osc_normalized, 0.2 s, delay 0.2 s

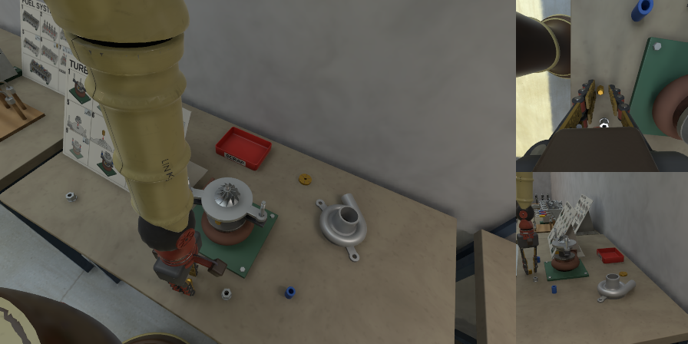R 299 -194 25, 0 0 -100, 97 -25 0, 28. Base. Camera 115 -308 672, 63 -4 -78, 5 -99 9

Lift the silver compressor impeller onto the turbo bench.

[0.006, -0.005, 0.131, 0.000, 0.000, 0.000, 0.09, 0.000, 0.000, 0.000]
